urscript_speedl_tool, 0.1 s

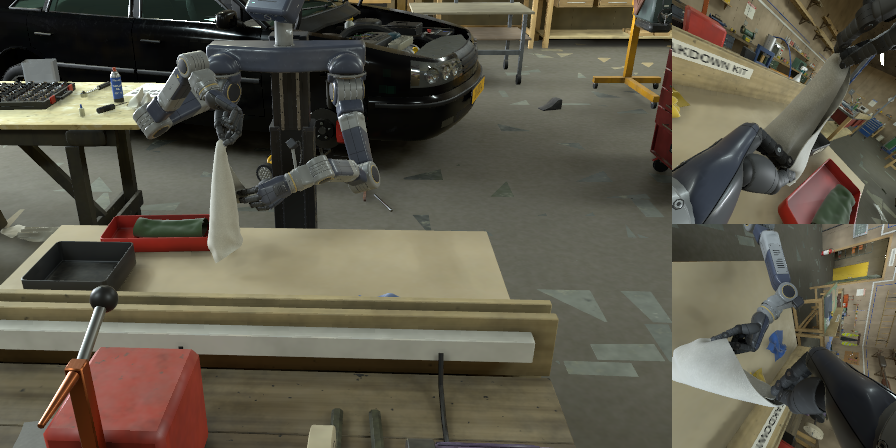R -305 552 1696, -10 76 -65, 98 18 5, 0, tips 14 44 124, 25 44 124, 4 50 125, -10 43 56, -22 42 51. L -276 727 1742, -86 38 34, 36 0 93, 0, tips 16 -38 125, 25 -46 124, 6 -47 125, -10 -43 56, -22 -42 51. Base. Camera 1744, 0 43 90, 100 1 0

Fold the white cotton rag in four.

speedl(in_tool([0.012, 0.006, 0.023, 0.28, 0.10, 0.35]), a=5) # right
rq_move(255) # right
set_thumb([0.000, 0.000, 0.000]) # right
set_index([0.000, 0.000, 0.000]) # right
set_middle([0.000, 0.000, 0.000]) # right
set_ring([0.000, 0.000, 0.000]) # right
set_little([0.000, 0.000, 0.000]) # right
speedl(in_tool([-0.003, 0.012, -0.109, -0.06, -0.24, 0.06]), a=5) # left
rq_move(255) # left
set_thumb([0.000, 0.000, 0.000]) # left
set_index([0.000, 0.000, 0.000]) # left
set_middle([0.000, 0.000, 0.000]) # left
set_ring([0.000, 0.000, 0.000]) # left
set_little([0.000, 0.000, 0.000]) # left
set_base([0.000, 0.000, 0.00])
